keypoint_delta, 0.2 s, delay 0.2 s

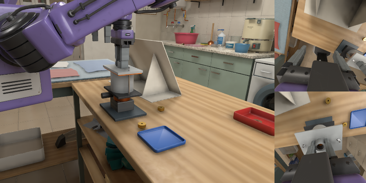R -54 139 757, 0 100 0, 47 0 -88, 33. L -171 70 1006, 0 100 0, 68 0 -74, 94. Base. Camera 328, 1 31 95, 100 -2 0

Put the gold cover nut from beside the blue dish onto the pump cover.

R500498500494500513507499488 L500500500 B500500500
